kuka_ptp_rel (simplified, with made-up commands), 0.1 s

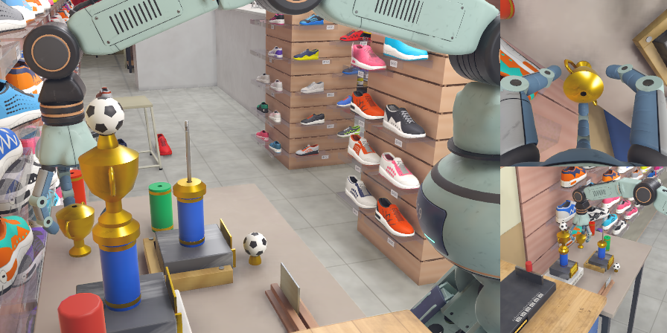R joints -13 59 45 -2 68 -108, 647 151 67, 0 0 -100, -51 86 0, 72, tips 0 -44 146, 38 22 146, -38 22 146. Torso joints 257. Base. Camera 362 886 409, 2 -94 -34, -100 -2 0

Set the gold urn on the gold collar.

GRIP(63.2)
